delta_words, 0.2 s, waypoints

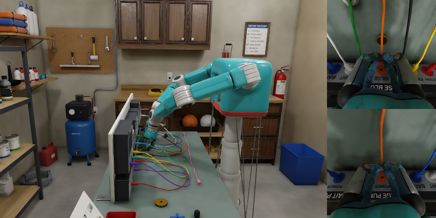R -101 579 1590, -32 95 0, -66 -23 -71, 6, tips 0 -4 120, 6 0 122, 0 15 124, -14 0 124. L -88 576 1344, -24 97 0, 72 18 -67, 9, tips 0 9 122, 8 0 122, 0 -14 124, -14 0 124. Base. Camera 626, 0 24 97, 100 -2 0

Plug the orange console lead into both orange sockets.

R left 6 near 1 tipleft 1 close 6t500512492i477500483m500472482r527500481 L left 9 down 2 tipaway 0 close 9t500489493i483500489m500520488r520500488 B500500500
